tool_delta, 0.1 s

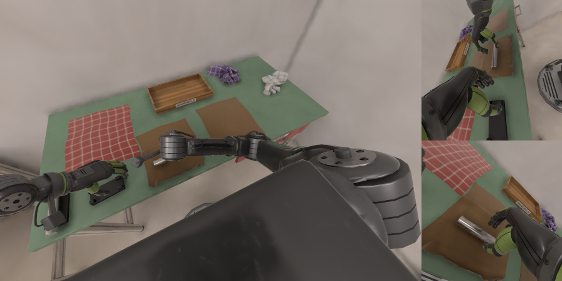R -161 522 268, 0 100 0, -47 0 88, 44, tips 15 18 124, 24 76 125, 6 76 125, -10 40 66, -21 40 60. L -327 492 132, 0 100 0, -61 0 -80, 55, tips 15 -11 124, 21 -79 125, 4 -83 125, -13 -84 121, -28 -87 109. Base. Head -25 58. Camera 1428, 0 85 53, 100 0 0

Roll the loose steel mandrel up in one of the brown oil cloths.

R495498492500500488501t500500500i500500500m500500500l500500500 L504496500500500503493t500496500i500503500m500505500r500505500l500505500 B500500500 E501500
